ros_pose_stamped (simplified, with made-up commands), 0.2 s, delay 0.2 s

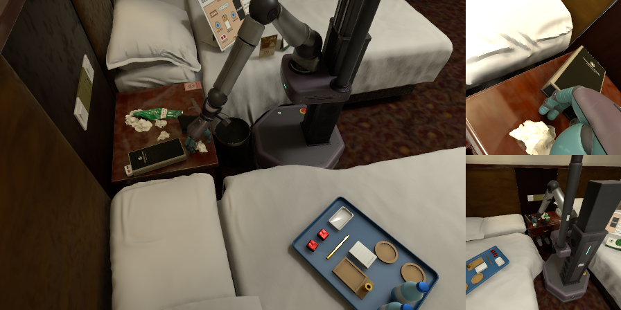R 553 280 576, 0 0 -100, 87 49 0, 70, tips 15 5 124, 24 89 125, 6 90 125, -10 40 66, -22 39 60. Base. Camera 476 1063 1546, -5 -59 -80, -100 10 -1
pose: {position: {x: 0.5531, y: 0.2799, z: 0.5764}, orientation: {x: 0.504, y: 0.864, z: -0.001, w: 0.001}}
gripper: {position: 0.0696}
thumb: {thumb_x: 0.0149, thumb_y: 0.0046, thumb_z: 0.1245}
index: {index_x: 0.0237, index_y: 0.0888, index_z: 0.1253}
middle: {middle_x: 0.0060, middle_y: 0.0897, middle_z: 0.1253}
ring: {ring_x: -0.0100, ring_y: 0.0400, ring_z: 0.0663}
little: {little_x: -0.0216, little_y: 0.0391, little_z: 0.0597}
base: {forward: 0.0000, left: 0.0000, turn_left: 0.000}

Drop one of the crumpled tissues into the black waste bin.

pose: {position: {x: 0.5532, y: 0.2803, z: 0.5725}, orientation: {x: 0.504, y: 0.864, z: 0.000, w: 0.001}}
gripper: {position: 0.0699}
thumb: {thumb_x: 0.0150, thumb_y: 0.0045, thumb_z: 0.1244}
index: {index_x: 0.0234, index_y: 0.0891, index_z: 0.1252}
middle: {middle_x: 0.0060, middle_y: 0.0890, middle_z: 0.1249}
ring: {ring_x: -0.0101, ring_y: 0.0401, ring_z: 0.0659}
little: {little_x: -0.0214, little_y: 0.0391, little_z: 0.0600}
